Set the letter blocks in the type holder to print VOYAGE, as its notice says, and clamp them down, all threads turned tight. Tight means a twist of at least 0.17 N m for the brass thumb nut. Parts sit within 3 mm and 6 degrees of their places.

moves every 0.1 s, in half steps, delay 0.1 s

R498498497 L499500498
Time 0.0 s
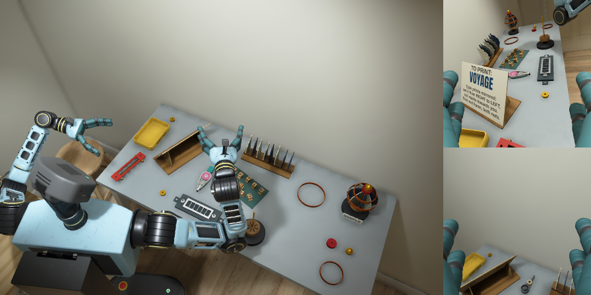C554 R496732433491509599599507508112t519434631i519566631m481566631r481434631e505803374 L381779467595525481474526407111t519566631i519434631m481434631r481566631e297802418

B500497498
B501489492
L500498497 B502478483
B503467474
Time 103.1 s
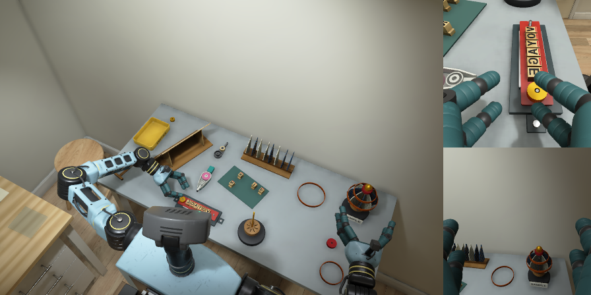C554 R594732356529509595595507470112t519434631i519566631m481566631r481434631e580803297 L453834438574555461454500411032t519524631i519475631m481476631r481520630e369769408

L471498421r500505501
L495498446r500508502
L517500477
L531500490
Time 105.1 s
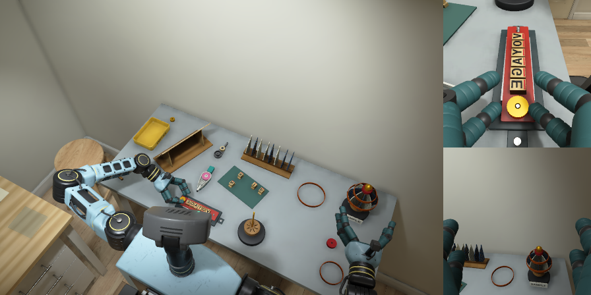C554 R594732356529509595595507470112t519434631i519566631m481566631r481434631e580803297 L455834431574555461454500411032t519524631i519475631m481476631r481519630e367768405

L498500498r500505501
hold
L498490498
L502472498
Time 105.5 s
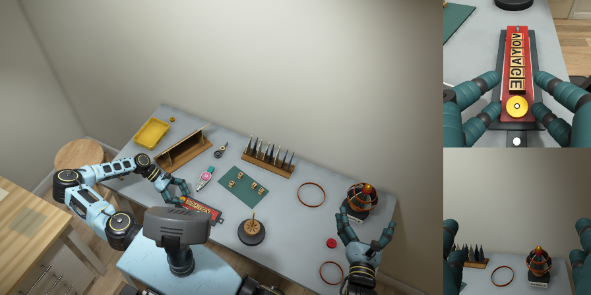C554 R594732356529509595595507470112t519434631i519566631m481566631r481434631e580803297 L455834431574555461454500411032t519524631i519475631m481476631r481524631e367768405

L504442499
L505410505500498500500
L507384523502492502500
L510374545502484502500
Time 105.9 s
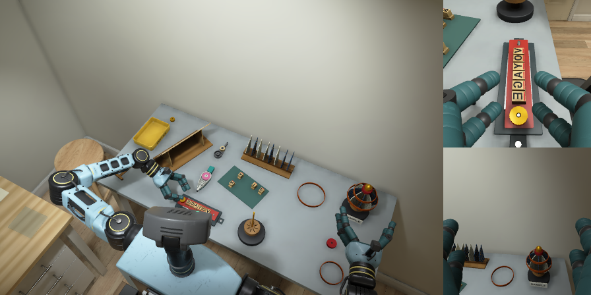C554 R594732356529509595595507470112t519434631i519566631m481566631r481434631e580803297 L456823432574555462454500411032t519524631i519475631m481476631r481524631e365766402

L516376570500476502500
L523390594500464502500
L528408613501454504500
L532430627503444504500
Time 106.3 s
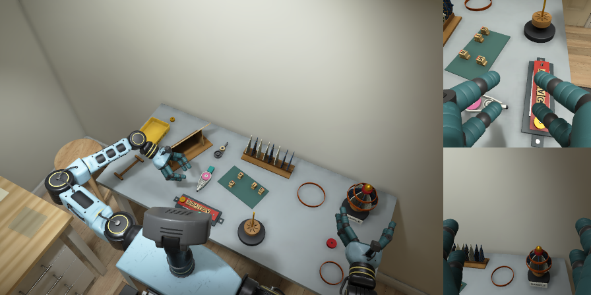C554 R594732356529509595595507470112t519434631i519566631m481566631r481434631e580803297 L459803445578557475469500405032t519524631i519475631m481476631r481524631e364764402

L532448631503438504500
L534464629503436504500e533486536
L530478615501442504500e533484536
L523488592501452504500e530486528
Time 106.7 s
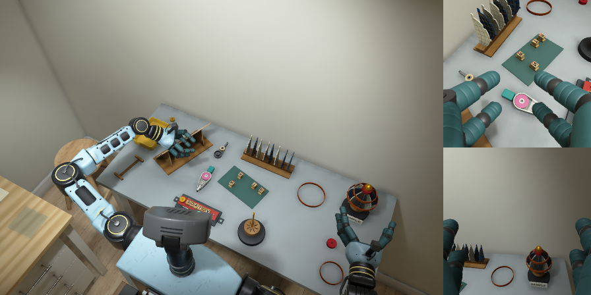C554 R594732356529509595595507470112t519434631i519566631m481566631r481434631e580803297 L465794468580560503504500400032t519524631i519475631m481475631r481524631e369763408

L514496561503466504500e521492519
L508498531502480502500
hold
hold
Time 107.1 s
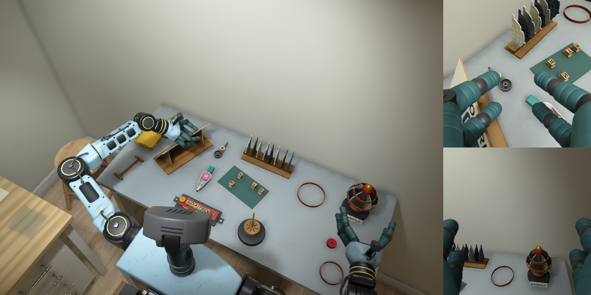C554 R594732356529509595595507470112t519434631i519566631m481566631r481434631e580803297 L467793479577561518523500403032t519524631i519475631m481475631r481524631e373761412

hold
hold
B500503500
B500512500
B500525501
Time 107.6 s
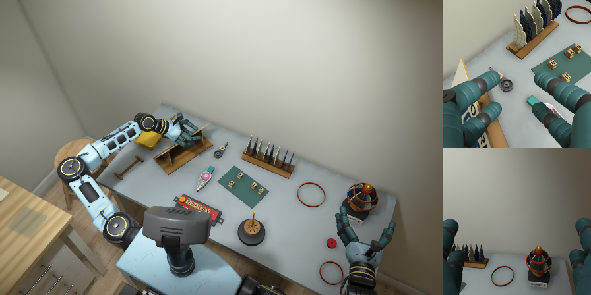C554 R594732356529509595595507470112t519434631i519566631m481566631r481434631e580803298 L467793479577561519523500403032t519524631i519475631m481475631r481524631e373761413

B500538501
B500549501
B500557501
L496500501 B499560502
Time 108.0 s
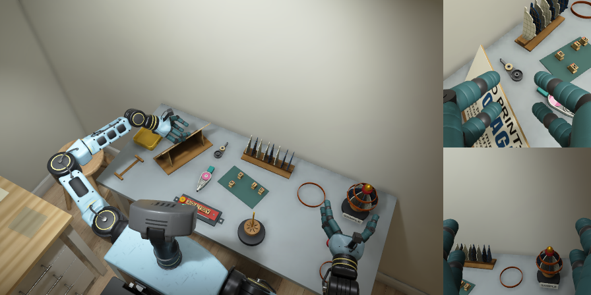C554 R581733362529509595595507470112t519434631i519566631m481566631r481434631e567803304 L455793486577561519524501403032t519524631i519475631m481475631r481524631e360761419

B499559502
B500554501
B500546501
B500534501
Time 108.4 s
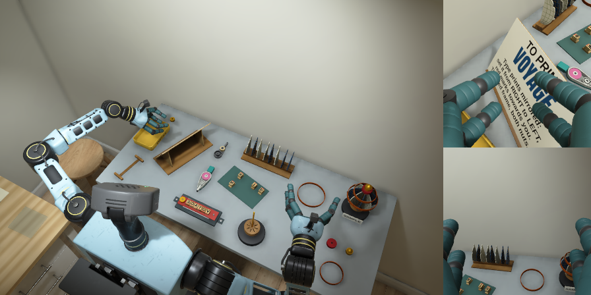C554 R558732375529509595595507471112t519434631i519566631m481566631r481434631e545803316 L431793498577561519524500403032t519524631i519475631m481475631r481524631e338761430

B500521500
hold
hold
hold
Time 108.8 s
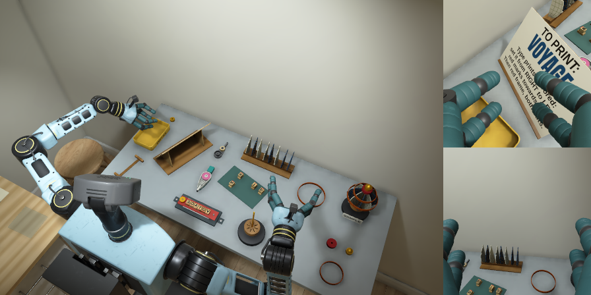C554 R549732380529509595595507471112t519434631i519566631m481566631r481434631e536804321 L422794503577561519524500403032t519524631i519475631m481475631r481524631e329761435

hold
hold
hold
hold
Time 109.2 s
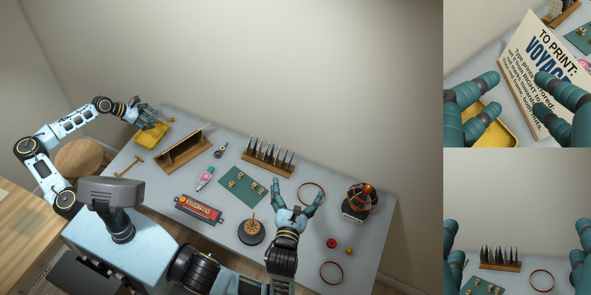C554 R550732379529509595595507471112t519434631i519566631m481566631r481434631e537803321 L423793502577561519524501403032t519524631i519475631m481475631r481524631e329761435

hold
hold
hold
hold
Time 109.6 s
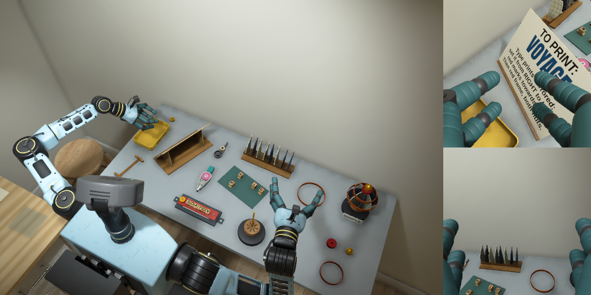C554 R550732379529509595595507471112t519434631i519566631m481566631r481434631e536803321 L423793502577561519524500403032t519524631i519475631m481475631r481524631e329761435

L502500516500492500500
L509502535500482502500
L519508566499466504500
L526516589499454504500
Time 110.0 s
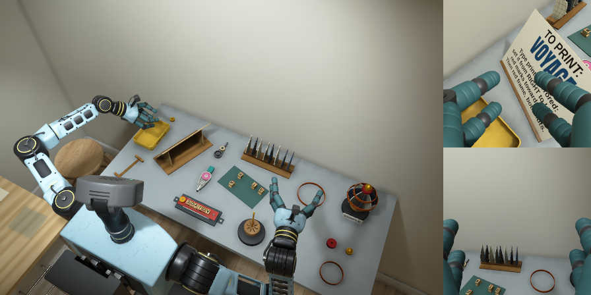C554 R550732379529509595595507471112t519434631i519566631m481566631r481434631e536803321 L423794505576562522528500404032t519524631i519475631m481475631r481524631e330760436

L530528609497444504500
L534542619497440504500e586486555
L534556621499442504500e600488555
L531570615499446504500e612496552
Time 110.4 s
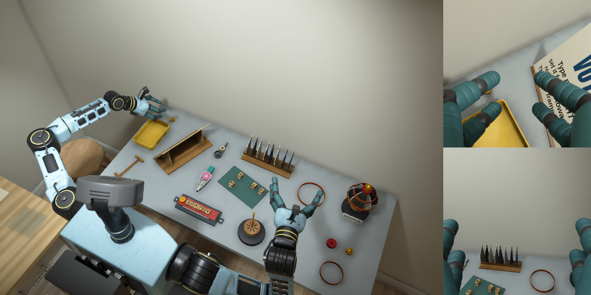C554 R550732379529509595595507471112t519434631i519566631m481566631r481434631e536803321 L428798523564565541555499416032t519524631i519475631m481475631r481524631e341759444

L528586603501454504500
L524600590501462504500
L519608568500472502500
L512610547500482502500
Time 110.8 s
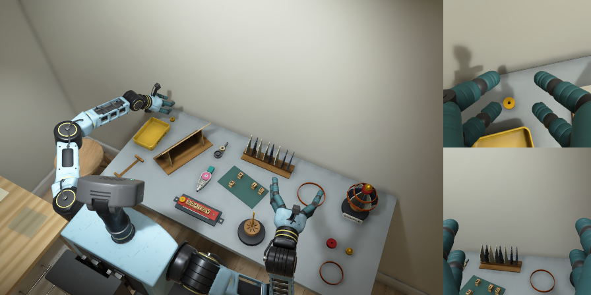C554 R550732379529509595595507471112t519434631i519566631m481566631r481434631e537803321 L433813542549567556576499435032t519524631i519475631m481475631r481524631e360761452

L506594528502490500500
L502572512
L499542504502496500500
hold
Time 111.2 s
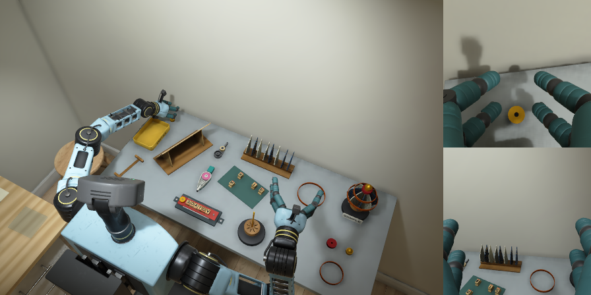C554 R550732379529509595595507471112t519434631i519566631m481566631r481434631e537803321 L435830549544567560581499441032t519524631i519475631m481475631r481524631e372771453

hold
hold
hold
L497514494
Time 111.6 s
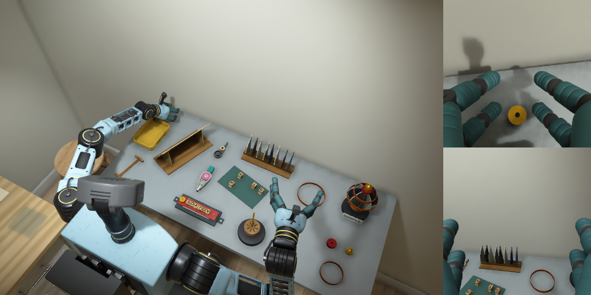C554 R550732379529509595595507471112t519434631i519566631m481566631r481434631e537803321 L435832550543567560581500442032t519524631i519475631m481475631r481524631e374773453

L497530492
L497542492
L497542496
L497530496
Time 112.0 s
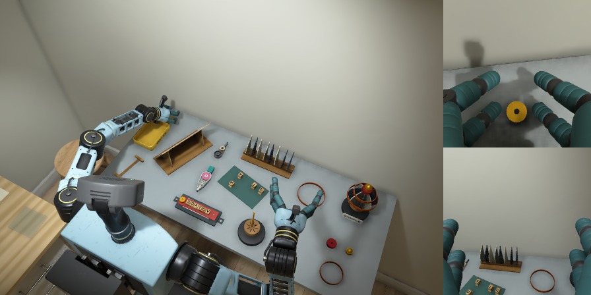C554 R550732379529509595595507471112t519434631i519566631m481566631r481434631e537803321 L435838549543567560581500442032t519524631i519475631m481475631r481524631e374775453

hold
hold
hold
hold
Lm500502500r500492500
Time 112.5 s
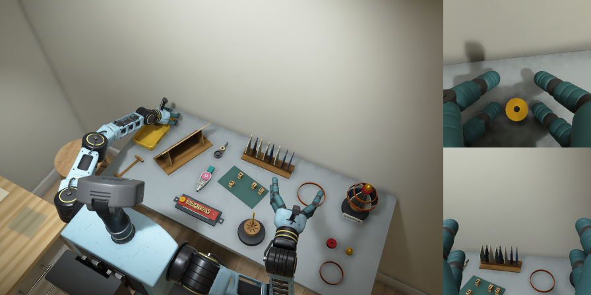C554 R550732379529509595595507471112t519434631i519566631m481566631r481434631e537803321 L435840549543567561581500442032t519524631i519475631m481475631r481524631e376777452

Lm500506502r500494502
Lr500494502
Lr500494501
Lr500494501
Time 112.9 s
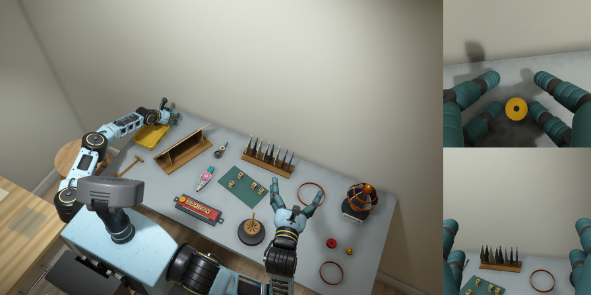C554 R550732379529509595595507471112t519434631i519566631m481566631r481434631e537803321 L435840549543567561581500442032t519524631i519475631m481477633r481519633e376777453

Lr500494501
Lr500492500
hold
hold
